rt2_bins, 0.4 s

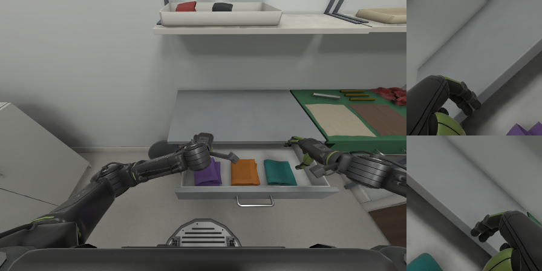R 391 -368 804, 25 4 -97, 96 14 25, 80, tips 15 0 124, 24 94 125, 7 94 125, -10 40 66, -22 39 60. L 428 -20 787, 18 -2 -98, -97 15 -18, 46, tips 15 -16 124, 24 -78 125, 6 -78 125, -10 -40 66, -21 -39 59. Base. Head 0 50. Camera 98 -2 1279, 64 0 -76, 0 -100 0

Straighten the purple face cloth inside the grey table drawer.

0 128 128 128 128 128 128 44 128 128 128 128 128 128 128 128 128 128 128 128 128 128 128 124 112 107 129 135 131 143 128 127 128 128 129 128 128 128 128 128 128 127 128 128 128 128 128 128 128 128
